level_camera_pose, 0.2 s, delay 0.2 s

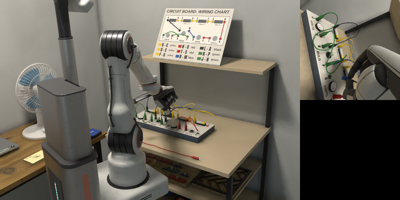R 79 656 1602, 48 88 9, 3 -11 99, 0, tips 24 52 155, 26 77 157, 9 64 90, -14 61 80, -31 59 72. Camera 1519, -2 34 94, 100 5 0
R520664651548588509503489599000t500500500i500500500m500500500r500500500l500500500

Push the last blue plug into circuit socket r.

R522670653559579482535496594000t500507497i501495497m500500499r499500500l501500500
